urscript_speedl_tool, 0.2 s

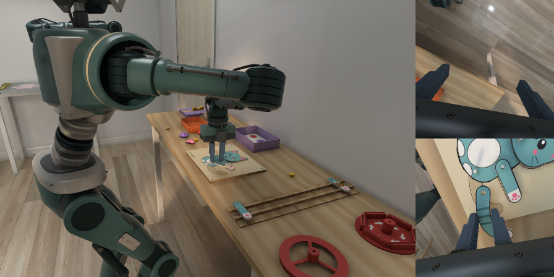R 35 408 840, 0 100 -1, 94 1 33, 22. L -428 202 1339, 0 100 0, -64 0 77, 110. Base. Camera 469, 0 37 93, 100 -1 0

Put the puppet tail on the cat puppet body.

speedl(in_tool([0.106, -0.030, 0.060, 0.00, 0.00, 0.00]), a=5) # right
rq_move(216) # right
speedl(in_tool([0.000, 0.000, 0.000, 0.00, 0.00, 0.00]), a=5) # left
rq_move(0) # left
set_base([0.000, 0.000, 0.00])
